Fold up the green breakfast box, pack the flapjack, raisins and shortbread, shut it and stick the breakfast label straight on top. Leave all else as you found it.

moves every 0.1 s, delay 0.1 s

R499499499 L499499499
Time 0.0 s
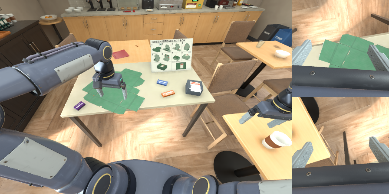C548 R619614312500600500401500515110e580536247 L455601343500600500401500515110e423534272

R499497499 L500497499
R500491499e500491500 L500491499e500491500
R500482499e500482500 L500483498e500482500
R500475499e500477500 L499476498e500477499
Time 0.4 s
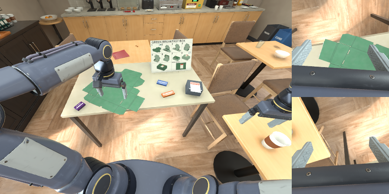C548 R619613312500600500401500515110e580537247 L455601343500600500401500515110e423535272

R499473499e499478499 L499473499e500479500
R499473499e499479499 L499473500e500479500
R499478499e500479500 L499478499e500479500
R500479499e500479500 L500479499e500479500
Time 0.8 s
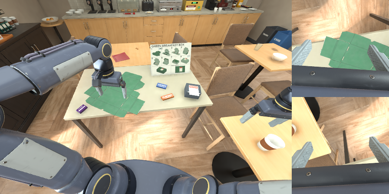C548 R619612312500600500401500515110e580537247 L455599343500600500401500515110e423535272

R500480499e500479500 L500480499e500479500
R499480499e500479500 L499481499e500479500
R499485498e501480501 L499486499e500479500
hold
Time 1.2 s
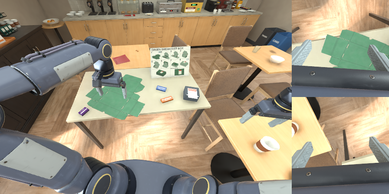C548 R619612312500600500401500515110e580537247 L455600343500600500401500515110e423535272

L500499498
hold
hold
L499498499
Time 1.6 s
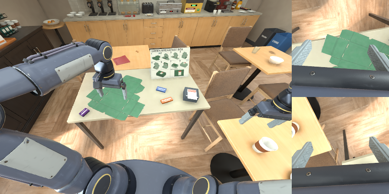C548 R619614312500600500401500515110e580536247 L455601343500600500401500514110e423534272

R496500499500501501460 L499503499500502500490
R476509501500505504460 L497524498501512500500
R454519503501509508460 L495546497501523500500
R441524504501511510500 L493558497501529500500
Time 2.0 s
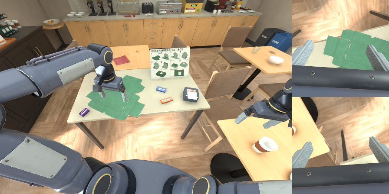C548 R613616313496600500402496519105e580535247 L455608343500600500403500526100e423534272

R439524504501511511460 L493560497501531501500
R440524504500511511460 L494559497501531501500
R443524504500512511466 L495553497501528500500
R442524505501512512500 L496534497501518500500
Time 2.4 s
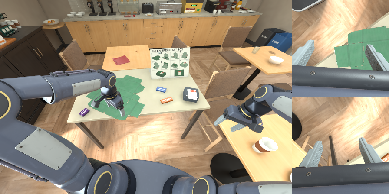C548 R588627315481598502408482535063e579535246 L453633342499600501424499565100e424535279

R442523505501511512500 L498511498
R442523504501511511500
R443523504501511511500
R442524505501511511500
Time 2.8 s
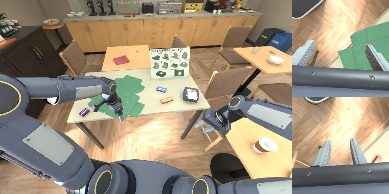C548 R564638317466594507420467550036e580536249 L452639342499600502431498573100e425536282

R446522505501511510500
R467513503500507506500
R487504500500503503500
R499499500501500501500
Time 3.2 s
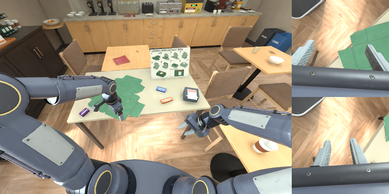C548 R546645319457590512431459559036e583537257 L452639342499600502431498572100e425536282

hold
hold
hold
B500505497
B500513491
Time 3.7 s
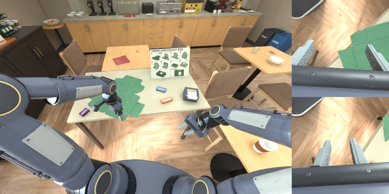C548 R546645319457589513431458559036e583537257 L452639342499600502431498572100e425536282

B500522484
B500531478
B500540473
B500548467
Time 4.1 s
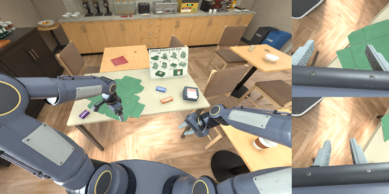C548 R545645319457589513431458559036e582537257 L452639342499600502431498572100e424536282

B501554463
B501559459
L500500500 B501564456
B502569452
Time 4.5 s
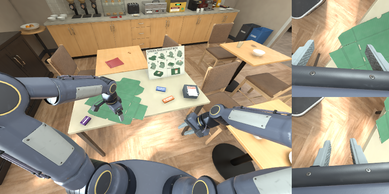C548 R546645319457589513431458559036e583537258 L452639342499600502431498572100e425536282

B502572451
B502572451
B502571451
B502569451
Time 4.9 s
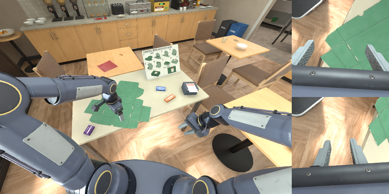C548 R546645319457589513431458559036e583537258 L452639342499600502431498572100e425536282

B501566453
B501562457
B501559460
B501553463
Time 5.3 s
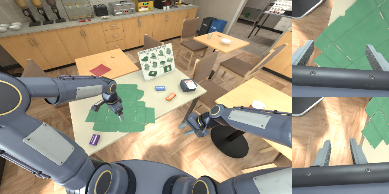C548 R546645319457589513431458559036e583537258 L452639342499600502431498572100e425536283

B501547467
B500538474
B500530480
B500520486
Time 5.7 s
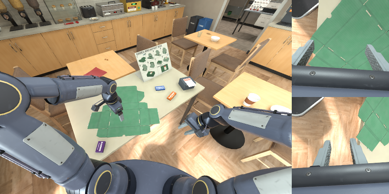C548 R546645319457589513431458559036e583537257 L452639342499600502431498572100e426536282

B500510492
hold
hold
hold
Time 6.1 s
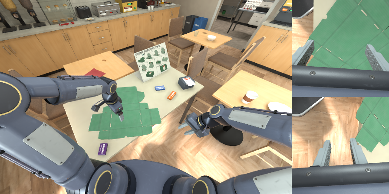C548 R546645319457589513431458559036e583537257 L452639342499600502431498572100e425536282

hold
hold
R478508500500504504500 L494524496500512500500
R457517502500508507500 L489549494500524501500
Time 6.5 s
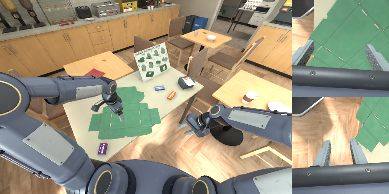C548 R546645319457589513431458559036e583537257 L452639342499600502431498572100e425536282

R447521503500509509500 L486561493500529501500
R447520503501509510500 L486560493501529500500
R447520502501510510500 L486559492501529500500
R448519502500510509500 L488554492501527500500
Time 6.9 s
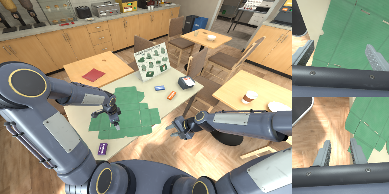C548 R526653320448584518444451566036e585542272 L447662339499600502463498593100e426541296

R448519502500510509500 L493533494501517500500
R447520503501510510500 L498512497
R448519502501510510500
R448519503500509510500e493568560
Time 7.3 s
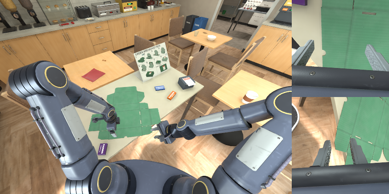C548 R504662321441576526460444573036e590559296 L444678337500600503488497599100e426547308

R448519503500509510500
R448519503501510510500 L499499499
R448519503501510510500
R452518503501509509500
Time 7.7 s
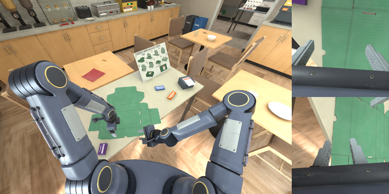C548 R482670323435568535479440577036e583588319 L444677337500600503488497599100e426547308

R469512501500506506500
hold
hold
hold
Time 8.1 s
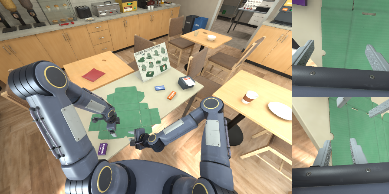C548 R469675324433562541491439578036e573605327 L444677337500600503488497599100e426547308

hold
hold
R500499499 L501499499
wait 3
R501506501 L500512498499500500500
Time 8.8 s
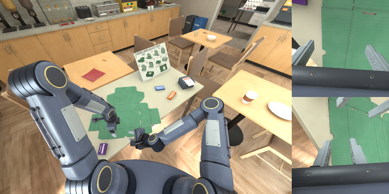C548 R469675324433562541491439578036e573605327 L444677337500600503488497599100e426547308

R500513502 L500524497498500500500
R500517504 L501531497497500500500
R500516504 L501528498498500500500
R500515503 L501522498
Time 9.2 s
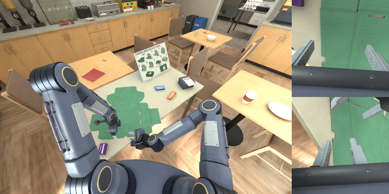C548 R469681325433562541491439579036e573609327 L444687336500600500488500599100e429553316

R501514503 L500514498499500500500
R501509501 L501509499
L500508499
L501509499
